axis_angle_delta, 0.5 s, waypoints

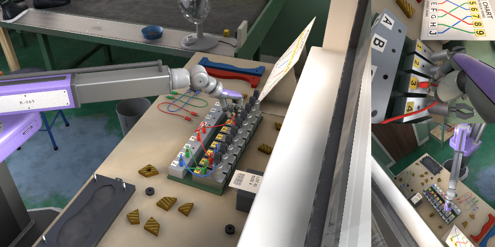R 806 488 79, 37 -21 -90, 52 86 1, 0, tips 13 42 122, 16 59 122, 6 35 78, -8 28 65, -17 31 57. Base. Camera 1142 -647 962, -34 71 -61, 92 40 -4

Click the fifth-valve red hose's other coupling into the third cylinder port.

position: 0.0 0.1 -0.1; rotation: -0.60 0.80 -0.03 0.7; thumb: 0.4 1.5 -0.7; index: 0.2 -1.5 -0.5; middle: 0.1 -0.1 -0.6; ring: 0.0 0.1 0.0; little: 0.0 0.0 0.1
base: 0.0 0.0 0.0
